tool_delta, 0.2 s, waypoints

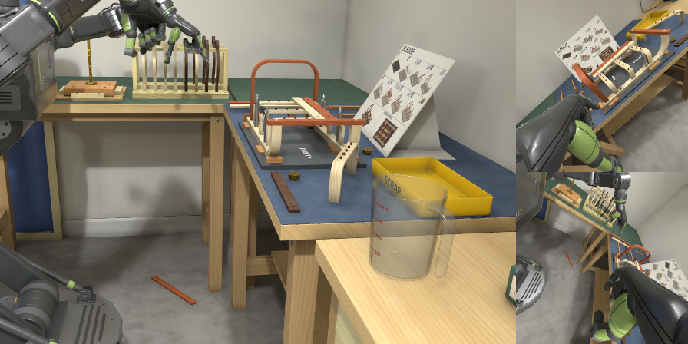R -250 153 1173, 0 100 0, 18 0 98, 24, tips 17 19 106, 16 74 107, 6 43 74, -10 41 66, -21 39 59. L -205 218 1636, 1 100 -6, -100 1 1, 72, tips 15 12 123, 15 -106 124, 6 -44 75, -10 -40 66, -21 -39 60. Base. Camera 1264, 1 33 95, 100 -4 0

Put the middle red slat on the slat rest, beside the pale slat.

R500500500500500500499t500499500i500500500m500501499l500500500 L528487527501507510501t500500500i500500500m500500500r500500500l500500500 B500500500
